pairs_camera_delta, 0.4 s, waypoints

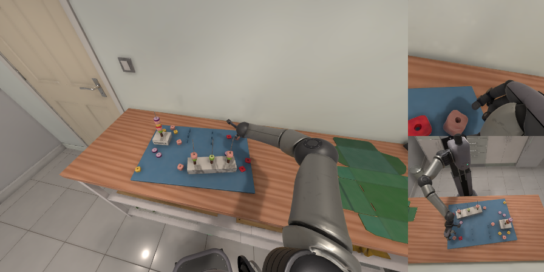R 214 -4 818, -22 43 87, 80 -42 42, 27, tips 13 12 104, 13 66 105, 5 36 62, -8 34 56. Base. Camera 636, 0 -70 -72

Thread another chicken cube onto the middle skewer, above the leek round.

position x=-4 y=+7 z=+16 rotation rx=+0.1 ry=+0.0 rz=+0.0 thumb thumb_x=+0 thumb_y=+0 thumb_z=+0 index index_x=+0 index_y=+0 index_z=+0 middle middle_x=+0 middle_y=+0 middle_z=-1 ring ring_x=+0 ring_y=+0 ring_z=+0 | base forward=+0 left=+0 turn_left=+0.0
